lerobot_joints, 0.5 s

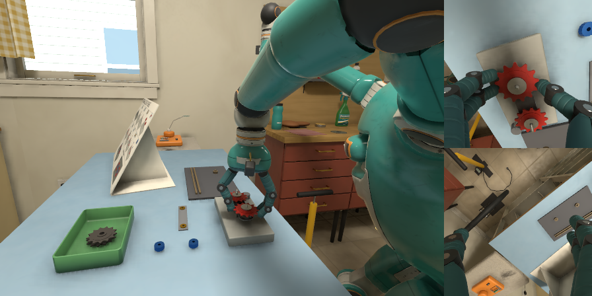R joints 135 64 -67 87 115 -115 -29, 478 -167 341, 0 0 -100, 0 100 0, 126, tips 0 -75 146, 12 74 147, -12 74 147. L joints 134 95 -115 131 -82 70 74, 387 289 62, 1 0 -100, 96 28 1, 49, tips 0 33 145, 12 -34 146, -12 -33 146. Torso joints 401. Base. Camera 253 725 318, 40 -88 -26, -91 -42 3
{"right_j1.pos": 134.8, "right_j2.pos": 63.7, "right_j3.pos": -67.2, "right_j4.pos": 86.6, "right_j5.pos": 115.5, "right_j6.pos": -114.6, "right_j7.pos": -29.2, "right_grip.pos": 100, "right_thumb_x.pos": 0.0, "right_thumb_y.pos": -74.9, "right_thumb_z.pos": 145.6, "right_index_x.pos": 11.5, "right_index_y.pos": 73.6, "right_index_z.pos": 146.7, "right_middle_x.pos": -11.5, "right_middle_y.pos": 73.6, "right_middle_z.pos": 146.7, "left_j1.pos": 133.8, "left_j2.pos": 94.9, "left_j3.pos": -114.8, "left_j4.pos": 131.3, "left_j5.pos": -82.0, "left_j6.pos": 70.0, "left_j7.pos": 73.9, "left_grip.pos": 39, "left_thumb_x.pos": 0.0, "left_thumb_y.pos": 32.7, "left_thumb_z.pos": 145.0, "left_index_x.pos": 11.5, "left_index_y.pos": -33.7, "left_index_z.pos": 146.3, "left_middle_x.pos": -11.5, "left_middle_y.pos": -32.7, "left_middle_z.pos": 146.4, "t1.pos": 401.3, "forward.pos": 0.0, "left.pos": 0.0, "turn_left.pos": 0.0}

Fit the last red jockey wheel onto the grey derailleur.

{"right_j1.pos": 134.8, "right_j2.pos": 63.7, "right_j3.pos": -67.3, "right_j4.pos": 86.6, "right_j5.pos": 115.5, "right_j6.pos": -114.6, "right_j7.pos": -29.3, "right_grip.pos": 100, "right_thumb_x.pos": 0.0, "right_thumb_y.pos": -74.9, "right_thumb_z.pos": 145.6, "right_index_x.pos": 11.5, "right_index_y.pos": 73.6, "right_index_z.pos": 146.8, "right_middle_x.pos": -11.5, "right_middle_y.pos": 73.6, "right_middle_z.pos": 146.8, "left_j1.pos": 133.2, "left_j2.pos": 94.6, "left_j3.pos": -115.0, "left_j4.pos": 131.2, "left_j5.pos": -82.5, "left_j6.pos": 69.4, "left_j7.pos": 74.1, "left_grip.pos": 27, "left_thumb_x.pos": 0.0, "left_thumb_y.pos": 26.2, "left_thumb_z.pos": 143.8, "left_index_x.pos": 11.5, "left_index_y.pos": -26.8, "left_index_z.pos": 145.3, "left_middle_x.pos": -11.5, "left_middle_y.pos": -27.4, "left_middle_z.pos": 146.0, "t1.pos": 401.3, "forward.pos": -0.2, "left.pos": 0.0, "turn_left.pos": 0.0}
